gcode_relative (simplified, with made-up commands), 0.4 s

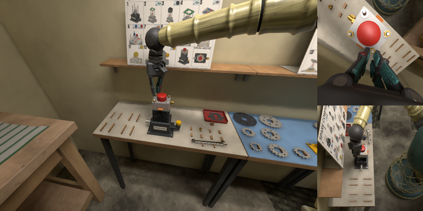R 687 28 220, 0 2 -100, -23 97 2, 12. Camera 138 1 509, 82 2 -57, 2 -100 0

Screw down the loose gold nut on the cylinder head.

G91 G1 X-0.5 Y-8.9 Z-0.3 A0.1 B0.0 C-22.6 S0.5
